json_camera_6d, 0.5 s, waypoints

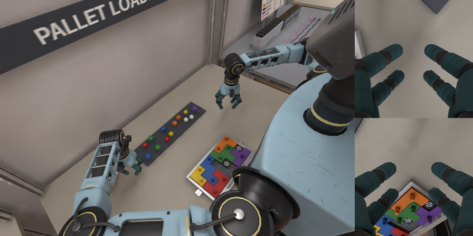R 241 -68 876, 8 65 76, 100 -4 -8, 40, tips 19 -28 131, 19 28 131, -19 28 131, -19 -28 131. L -191 216 766, 11 65 76, 99 -1 -13, 24, tips 19 20 131, 19 -20 131, -19 -20 131, -19 20 131. Base. Camera 1651, -8 -64 -76
{"right": {"position": [0.241, -0.068, 0.876], "rotation": [0.020, -0.761, 0.648, 0.996, -0.038, -0.075], "gripper": 0.040, "thumb": [0.019, -0.028, 0.131], "index": [0.019, 0.028, 0.131], "middle": [-0.019, 0.028, 0.131], "ring": [-0.019, -0.028, 0.131]}, "left": {"position": [-0.191, 0.216, 0.766], "rotation": [0.079, -0.762, 0.642, 0.991, -0.008, -0.131], "gripper": 0.024, "thumb": [0.019, 0.020, 0.131], "index": [0.019, -0.020, 0.131], "middle": [-0.019, -0.020, 0.131], "ring": [-0.019, 0.020, 0.131]}, "base": [0.000, 0.000, 0.000]}

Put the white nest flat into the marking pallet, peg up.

{"right": {"position": [0.241, -0.068, 0.876], "rotation": [0.020, -0.761, 0.649, 0.996, -0.038, -0.075], "gripper": 0.040, "thumb": [0.019, -0.028, 0.131], "index": [0.019, 0.028, 0.131], "middle": [-0.019, 0.028, 0.131], "ring": [-0.019, -0.028, 0.131]}, "left": {"position": [-0.317, 0.234, 0.782], "rotation": [-0.608, -0.569, 0.554, 0.790, -0.505, 0.348], "gripper": 0.025, "thumb": [0.019, 0.020, 0.131], "index": [0.019, -0.020, 0.131], "middle": [-0.019, -0.020, 0.131], "ring": [-0.019, 0.021, 0.131]}, "base": [0.000, 0.000, 0.000]}
